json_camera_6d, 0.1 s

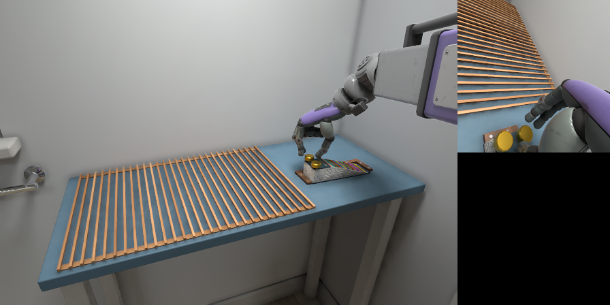R 207 -2 715, 1 89 45, -88 -21 43, 26, tips 15 27 122, 23 68 123, 6 68 123, -8 31 76, -18 32 68. Base. Camera 396, -1 -89 -45
{"arm": {"position": [0.207, -0.002, 0.715], "rotation": [-0.481, 0.405, -0.778, -0.876, -0.207, 0.435], "gripper": 0.026, "thumb": [0.015, 0.027, 0.122], "index": [0.023, 0.068, 0.123], "middle": [0.006, 0.068, 0.123], "ring": [-0.008, 0.031, 0.076], "little": [-0.018, 0.032, 0.068]}, "base": [0.000, 0.000, 0.000]}

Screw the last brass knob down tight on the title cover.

{"arm": {"position": [0.207, -0.009, 0.711], "rotation": [-0.482, 0.405, -0.777, -0.876, -0.207, 0.435], "gripper": 0.026, "thumb": [0.015, 0.027, 0.122], "index": [0.023, 0.068, 0.123], "middle": [0.006, 0.068, 0.123], "ring": [-0.008, 0.031, 0.077], "little": [-0.018, 0.032, 0.070]}, "base": [0.000, 0.000, 0.000]}
